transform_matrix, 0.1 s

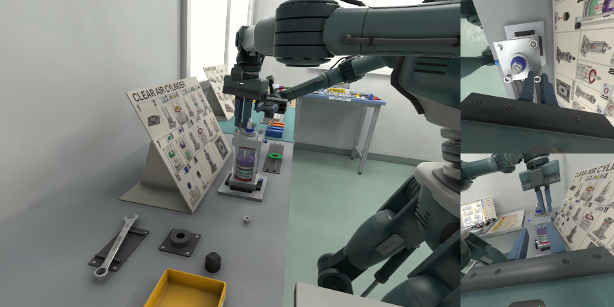R 424 -256 966, 12 99 -1, 99 -12 0, 34. L 475 -94 957, 1 1 -100, 93 -36 1, 12. Base. Camera 376 608 1143, 16 -92 -37, -98 -20 7
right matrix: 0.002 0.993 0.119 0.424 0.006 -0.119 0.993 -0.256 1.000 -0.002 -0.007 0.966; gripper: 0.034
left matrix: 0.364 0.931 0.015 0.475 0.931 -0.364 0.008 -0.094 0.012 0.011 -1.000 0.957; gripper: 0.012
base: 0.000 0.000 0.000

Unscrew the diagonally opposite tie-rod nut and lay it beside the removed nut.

right matrix: 0.002 0.993 0.119 0.424 0.007 -0.119 0.993 -0.256 1.000 -0.001 -0.007 0.967
left matrix: 0.377 0.926 0.015 0.475 0.926 -0.377 0.007 -0.094 0.012 0.011 -1.000 0.964; gripper: 0.000
